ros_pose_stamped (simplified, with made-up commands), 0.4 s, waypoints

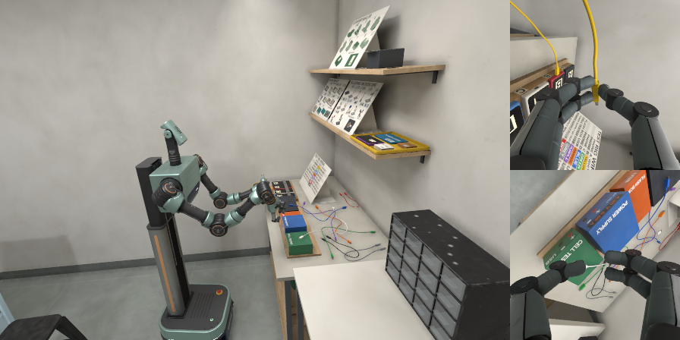R 644 -95 1030, 31 40 -86, 38 78 50, 21, tips 0 -19 129, 12 19 131, -12 19 131. L 513 475 1000, -6 98 -21, -19 19 96, 3, tips 0 12 145, 12 -9 147, -12 -8 146. Base. Camera 683 -1384 1800, -12 93 -35, 99 9 -8
right_pose: {position: {x: 0.6439, y: -0.0951, z: 1.0300}, orientation: {x: 0.228, y: 0.938, z: 0.239, w: 0.109}}
right_gripper: {position: 0.0211}
right_thumb: {thumb_x: 0.0000, thumb_y: -0.0195, thumb_z: 0.1294}
right_index: {index_x: 0.0115, index_y: 0.0188, index_z: 0.1309}
right_middle: {middle_x: -0.0115, middle_y: 0.0186, middle_z: 0.1307}
left_pose: {position: {x: 0.5134, y: 0.4752, z: 1.0005}, orientation: {x: -0.094, y: 0.771, z: 0.629, w: 0.038}}
left_gripper: {position: 0.0027}
left_thumb: {thumb_x: 0.0000, thumb_y: 0.0116, thumb_z: 0.1451}
left_index: {index_x: 0.0115, index_y: -0.0085, index_z: 0.1467}
left_middle: {middle_x: -0.0115, middle_y: -0.0080, middle_z: 0.1464}
base: {forward: 0.0000, left: 0.0000, turn_left: 0.000}

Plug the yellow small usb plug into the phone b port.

right_pose: {position: {x: 0.6433, y: -0.0961, z: 1.0303}, orientation: {x: 0.228, y: 0.938, z: 0.238, w: 0.110}}
right_gripper: {position: 0.0210}
right_thumb: {thumb_x: 0.0000, thumb_y: -0.0193, thumb_z: 0.1295}
right_index: {index_x: 0.0115, index_y: 0.0188, index_z: 0.1304}
right_middle: {middle_x: -0.0115, middle_y: 0.0184, middle_z: 0.1305}
left_pose: {position: {x: 0.5127, y: 0.4742, z: 1.0013}, orientation: {x: -0.092, y: 0.774, z: 0.625, w: 0.038}}
left_gripper: {position: 0.0000}
left_thumb: {thumb_x: 0.0000, thumb_y: -0.0022, thumb_z: 0.1390}
left_index: {index_x: 0.0115, index_y: 0.0026, index_z: 0.1416}
left_middle: {middle_x: -0.0115, middle_y: 0.0031, middle_z: 0.1414}
base: {forward: -0.0110, left: -0.0495, turn_left: -0.130}
